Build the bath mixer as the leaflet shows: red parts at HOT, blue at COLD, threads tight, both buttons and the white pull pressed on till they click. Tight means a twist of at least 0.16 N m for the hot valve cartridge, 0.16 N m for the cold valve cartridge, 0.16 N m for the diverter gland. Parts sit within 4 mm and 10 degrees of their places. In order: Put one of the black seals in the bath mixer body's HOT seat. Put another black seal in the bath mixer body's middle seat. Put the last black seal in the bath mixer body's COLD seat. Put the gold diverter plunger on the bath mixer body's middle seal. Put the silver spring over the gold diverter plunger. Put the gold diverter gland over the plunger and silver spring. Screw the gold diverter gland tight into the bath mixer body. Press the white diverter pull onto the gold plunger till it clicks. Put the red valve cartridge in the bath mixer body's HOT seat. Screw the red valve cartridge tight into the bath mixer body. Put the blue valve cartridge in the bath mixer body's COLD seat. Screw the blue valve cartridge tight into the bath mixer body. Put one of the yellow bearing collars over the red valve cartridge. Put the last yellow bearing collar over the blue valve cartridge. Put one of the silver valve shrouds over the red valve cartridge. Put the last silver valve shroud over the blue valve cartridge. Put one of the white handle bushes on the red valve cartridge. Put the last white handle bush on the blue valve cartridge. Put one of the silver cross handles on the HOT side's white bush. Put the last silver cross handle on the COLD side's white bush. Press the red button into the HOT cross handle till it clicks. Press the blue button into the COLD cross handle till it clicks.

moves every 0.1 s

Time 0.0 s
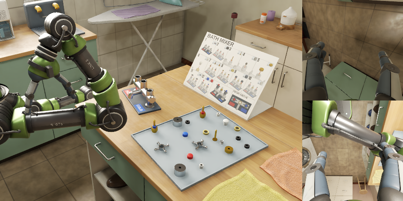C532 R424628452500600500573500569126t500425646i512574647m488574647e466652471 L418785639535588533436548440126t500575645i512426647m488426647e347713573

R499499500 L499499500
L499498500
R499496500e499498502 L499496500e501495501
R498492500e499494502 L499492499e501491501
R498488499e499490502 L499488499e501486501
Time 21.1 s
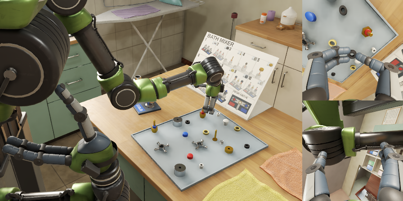C532 R454577355428431495431572494126t500425646i512574647m488574647e397620350 L564683523500600499543501590010t500514628i512487631m488487630e476634477

L449488544500493500500
L449487544500493500500
L449487544500493501500
L449487544500493501500
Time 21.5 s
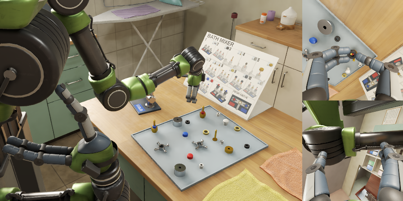C532 R455577355428431495431572494126t500425646i512574647m488574647e397620350 L546679539500600499535501594010t500514628i512487631m488487630e467637479

L449487544500492501500
L449488543500492501500
L449487543500492501500
L450487544501493500500
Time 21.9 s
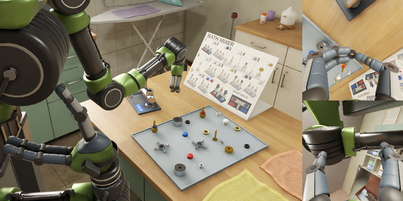C532 R454577355428431495431572494126t500425646i512574647m488574647e397620350 L529675554500600498527502596010t500514628i512487631m488487630e462637481

L450487544501493500500
L450487544500493500500
L449487544500493501500
L449487544500493501500
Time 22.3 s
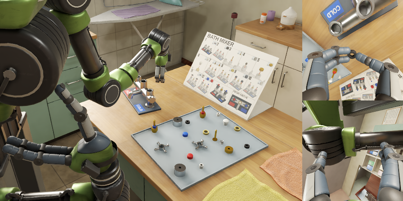C532 R454577355428431495431572494126t500425646i512574647m488574647e397620350 L512671569500600498518502598010t500514628i512487631m488487630e459637486

L449487543500493501500
L450487543500493500500t500498500i500504498m500503498
L452491542500493500500
L454499539501493500500
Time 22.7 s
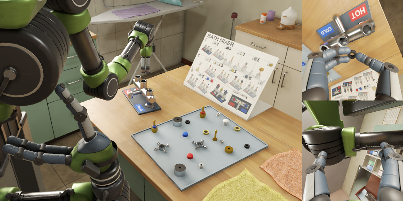C532 R454577355428431495431572494126t500425646i512574647m488574647e397620350 L495667584500600498510502599011t500515629i512487631m488487630e457635493

L464509531501494501500
L477518518
L490519507
L497514501
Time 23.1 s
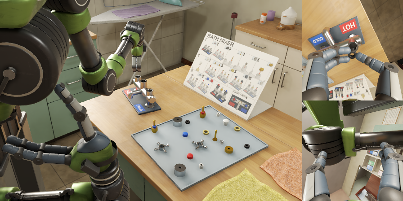C532 R454577355428431495431572494126t500425646i512574647m488574647e397620350 L485672592500600498505502600011t500515629i512487630m488487630e455634497

hold
hold
hold
hold
hold
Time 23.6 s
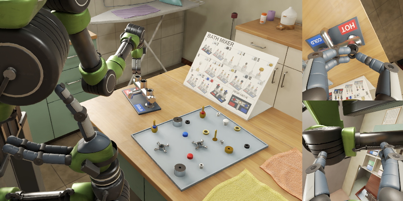C532 R454577355428431495431572494126t500425646i512574647m488574647e397620350 L485674592500600498505502600011t500515629i512487630m488487630e455635496

hold
L500498498
hold
Lt500496499m500503499
L500499499
L500499499
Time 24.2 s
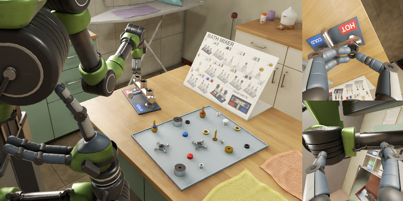C532 R454577355428431495431572494126t500425646i512574647m488574647e397620350 L485673592500600498505502600011t500515629i512487631m488487630e455635496

hold
L500500499
L500505499502500501500
L500510499503500502500
L500514499503500502500
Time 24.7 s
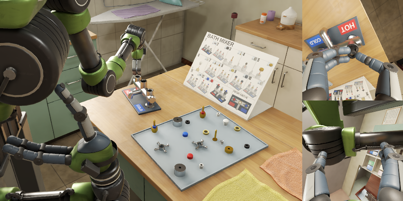C532 R454577355428431495431572494126t500425646i512574647m488574647e397620350 L486675592499600500505500600010t500515629i512487631m488487631e455635495

L499514499502500501500
L499510499
hold
hold
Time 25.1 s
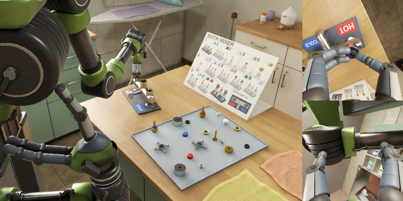C532 R454577355428431495431572494126t500425646i512574647m488574647e397620350 L485679592498600501505499600010t500515629i512487631m488487631e455635494

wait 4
L500498500
L500497500
L500498500
L500500499
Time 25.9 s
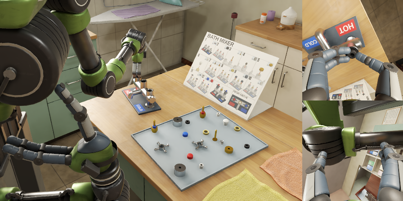C532 R454577355428431495431572494126t500425646i512574647m488574647e397620350 L485678593498600501505499600010t500515629i512487631m488487631e455635494

hold
hold
hold
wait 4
Lt500498499i500502499m500502499
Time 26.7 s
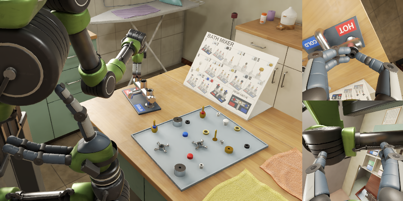C532 R454577355428431495431572494126t500425646i512574647m488574647e397620350 L485679592498600501505499600010t500515629i512487631m488487631e455635494

Lt500499500i500501500m500501500
Lt500502500i500498500m500498500
Lt500503500i500497500m500497500
Lt500504500i500496500m500496500
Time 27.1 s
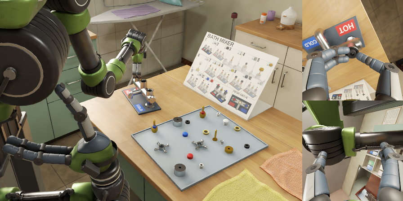C532 R454577355428431495431572494126t500425646i512574647m488574647e397620350 L485679592498600501505499600015t500517630i512485631m488485631e455635494

Lt500507500i500492500m500493500
hold
hold
hold
hold
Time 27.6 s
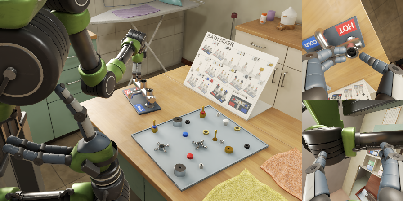C532 R454577355428431495431572494126t500425646i512574647m488574647e397620350 L485679592498600501505499600028t500523630i512478631m488478631e455635494

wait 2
L500490499
L501480497
L508467491
L517462481
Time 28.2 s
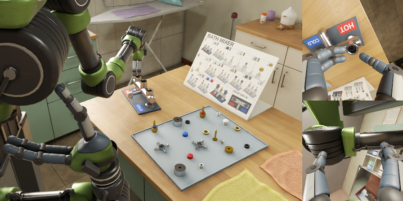C532 R454577355428431495431572494126t500425646i512574647m488574647e397620350 L486674592498600502505499600028t500523630i512478631m488478631e455635495

L530470469500503500500
L539484459500506500500
L546497453499508500500
L548502451499507500500
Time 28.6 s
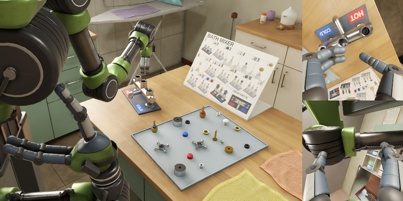C532 R454577355428431495431572494126t500425646i512574647m488574647e397620350 L498666580498600502510498599028t500523630i512478631m488478631e457636490

L548503451499506500500
L548504450499506499500
L548504451500506499500
L548504451499506499500
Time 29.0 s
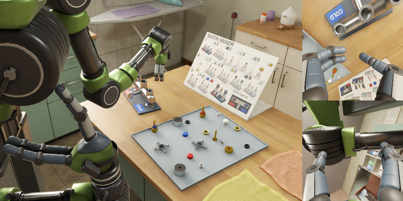C532 R454577355428431495431572494126t500425646i512574647m488574647e397620350 L515668563498600502518499598028t500523630i512478631m488478631e459638483

L548504451499506500500
L548504450499507499500
L548505450500507499500
L548505451499506499500
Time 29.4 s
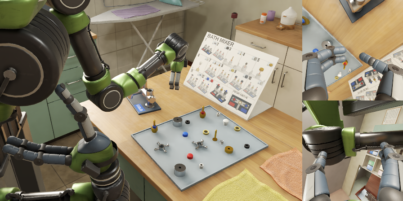C532 R454577355428431495431572494126t500425646i512574647m488574647e397620350 L532670547499600502525499597028t500523630i512478631m488478631e462638479

L548504451499506500500
L548503451499506500500
L548504451499506499500
L548504451500506499500
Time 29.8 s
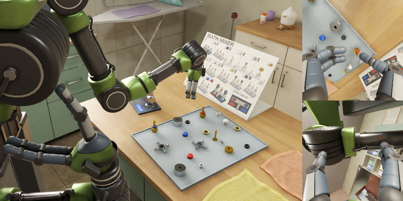C532 R455577355428431495431572494126t500425646i512574647m488574647e397620350 L549671530498600501532499595028t500523630i512478631m488478631e469637477

L548504451499506499500
L547504451500507499500
L547504451499507499500
L547504451499506499500
